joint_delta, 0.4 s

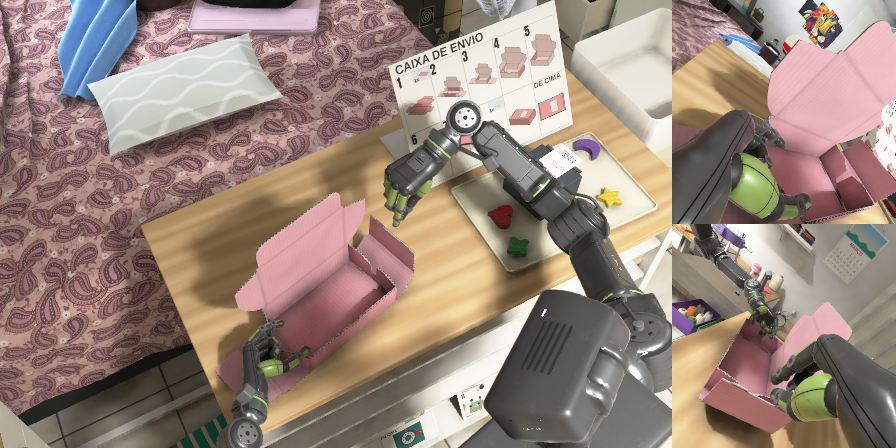R joints 64 35 -34 67 108 -92 -62, 540 -176 162, 0 37 -93, 0 93 37, 0, tips 17 43 124, 24 61 128, 5 37 108, -10 43 57, -22 42 51. L joints 19 46 -30 100 107 -26 25, 509 125 65, 3 -98 -19, -100 -4 2, 41, tips 19 -9 124, 15 -86 125, 7 -43 74, -10 -40 66, -21 -39 59. Torso joints 334. Base. Camera -99 410 1347, 48 -33 -81, -62 -78 -5

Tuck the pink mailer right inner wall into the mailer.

R501499499497500499499568t498445499i492544495m501504469r500497508l501498508 L492490502490504495480506t486503499i498495499m499499500r500500500l500500500 B500500500
